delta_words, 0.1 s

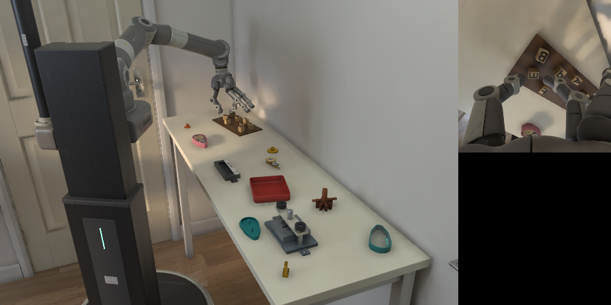R -49 691 1922, 5 100 -2, 91 -5 -40, 33, tips 0 -30 176, 30 125 157, 0 27 178, -30 125 157. Base. Camera 749, -2 43 90, 100 5 0

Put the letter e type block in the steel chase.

R down 11 near 1 tipaway 0 close 1t500500500i500500500m500500500r500500500 B500500500
